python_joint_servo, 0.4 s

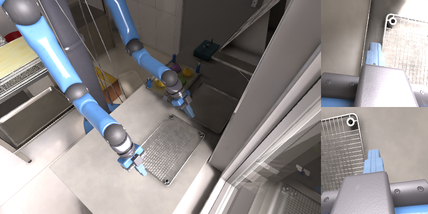R joints 13 27 78 5 -75 -9, 690 -333 65, 50 -3 -87, -6 -100 0, 0. L joints -20 28 72 -12 -62 18, 713 33 65, 64 -4 -77, -6 -100 0, 0. Torso joints 736. Base. Camera 905 -503 848, -35 50 -79, 82 57 -1
right.servo_j([0.220, 0.463, 1.367, 0.080, -1.310, -0.160])
right.gripper.move(0.000)
left.servo_j([-0.342, 0.485, 1.263, -0.204, -1.078, 0.316])
left.gripper.move(0.000)
torso.move(0.736)
base.move(0.000, 0.000, 0.000)

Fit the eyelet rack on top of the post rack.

right.servo_j([0.217, 0.461, 1.366, 0.078, -1.307, -0.157])
left.servo_j([-0.342, 0.484, 1.260, -0.203, -1.074, 0.317])
